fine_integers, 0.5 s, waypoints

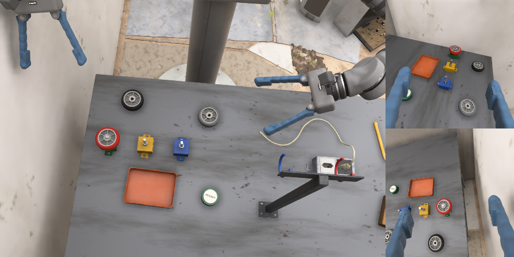R 406 -420 348, 64 14 -76, 5 -99 -14, 124. L 475 102 305, 12 -89 -45, -99 -11 -5, 124. Camera 855 -126 1130, -35 5 -93, -2 100 7
40553,-41995,34833,-28117,77,-10240,12400,47462,10219,30532,16358,-15028,10573,12400

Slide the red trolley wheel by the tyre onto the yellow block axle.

44871,-39363,26014,-28495,-1394,-10038,11430,47472,10216,30526,16359,-15026,10572,12400
